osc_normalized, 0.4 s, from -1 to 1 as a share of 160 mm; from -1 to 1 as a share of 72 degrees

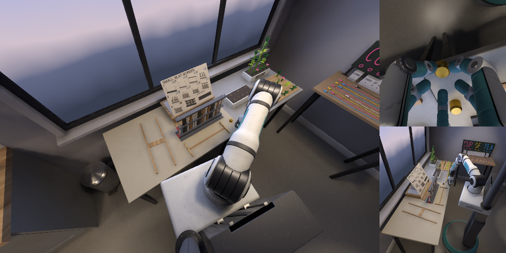R 414 -485 50, 0 0 -100, 89 45 0, 40, tips 0 -28 146, 27 -9 147, 16 23 146, -17 23 146, -27 -9 146. Base. Camera 6 155 1015, 50 -22 -83, -41 -91 0

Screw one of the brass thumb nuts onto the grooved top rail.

[0.002, 0.000, -0.175, 0.000, 0.000, 0.000, 0.49, 0.000, 0.000, 0.000, 0.000, 0.000, 0.000, 0.000, 0.000, 0.000, 0.000, 0.000, 0.000, 0.000, 0.000, 0.000, 0.000, 0.000, 0.000]
